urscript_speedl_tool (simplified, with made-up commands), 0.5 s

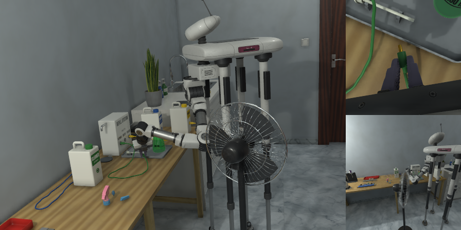R -248 737 1978, -9 87 49, 94 -8 32, 14. Base. Camera 786, -2 25 97, 100 9 0

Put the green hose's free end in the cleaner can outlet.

speedl(in_tool([-0.083, -0.194, -0.080, 0.33, 0.04, -0.55]), a=5)
rq_move(255)
set_base([0.000, 0.000, 0.000])
